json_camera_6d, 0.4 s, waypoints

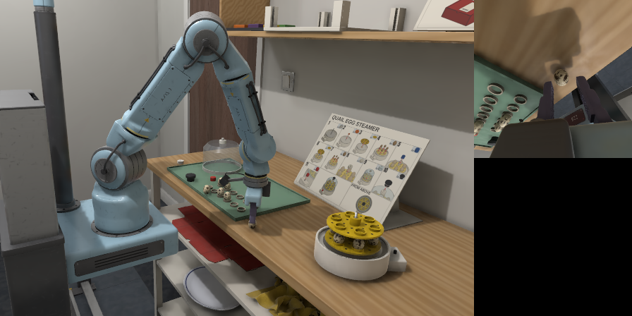R 48 158 1091, -4 95 30, -12 29 -95, 34. Base. Camera 514, 4 -95 -30
{"arm": {"position": [0.048, 0.158, 1.091], "rotation": [0.992, 0.074, -0.099, -0.117, 0.293, -0.949], "gripper": 0.034}, "base": [0.000, 0.000, 0.000]}

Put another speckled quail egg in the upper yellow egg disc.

{"arm": {"position": [0.047, 0.177, 1.096], "rotation": [0.991, 0.077, -0.107, -0.125, 0.293, -0.948], "gripper": 0.022}, "base": [0.000, 0.000, 0.000]}
